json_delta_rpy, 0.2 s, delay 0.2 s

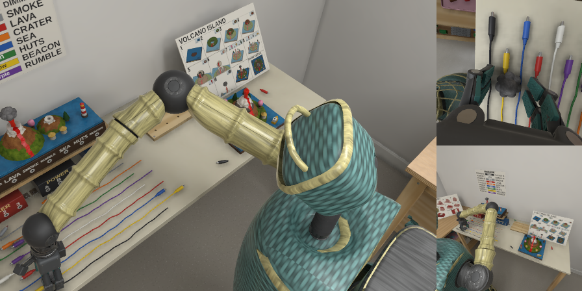R 599 386 24, 4 15 -99, 96 -29 0, 68. Base. Camera -32 503 1204, 38 -53 -76, -76 -64 6

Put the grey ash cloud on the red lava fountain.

{"arm": {"grip": 0.37}}
